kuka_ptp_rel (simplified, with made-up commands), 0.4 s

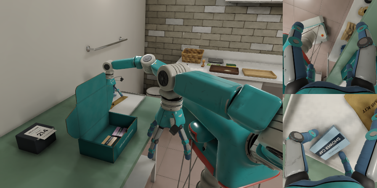R joints 86 90 -103 48 119 -78 -79, 432 -720 17, 0 0 -100, 65 76 0, 67, tips 0 -40 123, 96 0 109, 0 40 123, -96 0 108. L joints 134 68 -89 117 -50 88 104, 350 170 225, 1 0 -100, 87 50 1, 126, tips 0 73 123, 73 0 123, 0 -73 123, -73 0 123. Torso joints 270. Base. Camera 557 637 605, -23 -89 -40, -97 25 2

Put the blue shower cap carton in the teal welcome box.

R: PTP_REL {A1 -0.12, A2 -0.18, A3 0.02, A4 -0.29, A5 0.10, A6 0.01, A7 -0.13}
R: GRIP(60.7)
R: SET_thumb({thumb_x 0.0, thumb_y 4.8, thumb_z 0.0})
R: SET_middle({middle_x 0.0, middle_y -5.4, middle_z 0.0})
